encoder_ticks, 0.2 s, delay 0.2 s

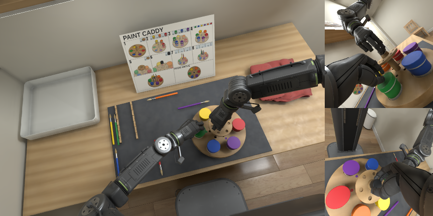R joints 90 29 -119 103 104 -48 -60, 406 -67 134, 14 -22 -96, -52 81 -26, 21, tips 13 22 104, 21 54 105, 6 56 105, -8 34 51, -18 33 46. L joints 25 43 -67 101 120 -13 -83, 416 18 85, 21 -53 -82, -31 76 -57, 3, tips 13 -33 104, 20 -48 105, 5 -48 105, -8 -34 55, -18 -33 50. Torso joints 788. Base. Camera 195 154 894, 40 0 -91, -22 -97 -9
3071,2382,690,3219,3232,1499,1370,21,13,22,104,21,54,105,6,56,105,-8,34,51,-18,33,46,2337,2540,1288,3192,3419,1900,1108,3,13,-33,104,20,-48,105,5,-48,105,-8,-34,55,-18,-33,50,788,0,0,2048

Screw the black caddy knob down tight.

3073,2439,678,3346,2793,1560,2364,5,16,56,88,17,38,99,4,37,96,-8,35,48,-18,35,43,2336,2535,1288,3183,3418,1898,1105,28,10,-8,106,20,-49,105,5,-49,106,-8,-34,55,-18,-33,50,785,0,0,2048
